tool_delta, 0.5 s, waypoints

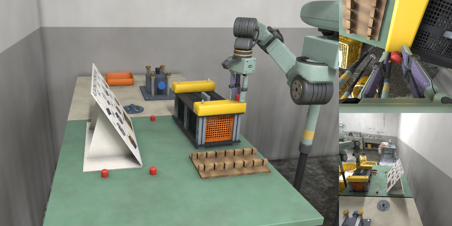R 263 354 1130, 0 100 0, -52 0 86, 27. Base. Camera 549, 1 35 94, 100 -2 0

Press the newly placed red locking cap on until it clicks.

R500500496500500500515 B500500500
